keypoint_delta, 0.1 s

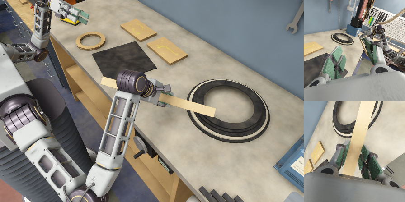R 51 671 590, 50 77 39, -31 58 -76, 35. L -337 533 975, 84 15 -53, -36 -58 -73, 65. Camera 861, 0 76 65, 100 0 0

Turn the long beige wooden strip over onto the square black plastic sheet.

R479492523487482526503480546 L503506516503498504493506489
